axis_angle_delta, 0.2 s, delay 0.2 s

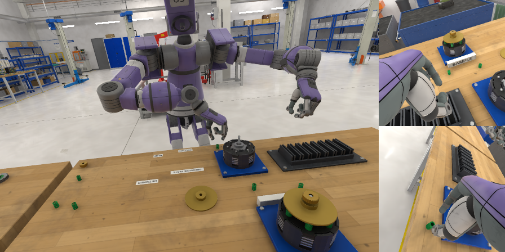R 383 37 56, 0 0 -100, 42 91 0, 15, tips 15 26 124, 15 68 126, 7 44 74, -10 40 66. L 539 260 167, -7 -37 -93, -98 18 0, 7, tips 18 -31 106, 18 -63 108, 6 -43 74, -10 -40 66. Base. Camera 1045 -217 440, -89 18 -41, 24 97 -9

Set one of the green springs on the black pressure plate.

right position: 0.0 -0.1 -1.4; rotation: -0.04 0.33 -0.94 0.1; gripper: 1.5; thumb: 0.0 0.0 0.0; index: -0.1 0.0 0.0; middle: 0.0 0.0 0.0; ring: 0.0 0.0 0.0
left position: 0.0 0.0 0.0; thumb: 0.0 0.0 0.1; index: 0.0 0.0 0.0; middle: 0.0 -0.1 -0.1; ring: 0.0 0.0 -0.1
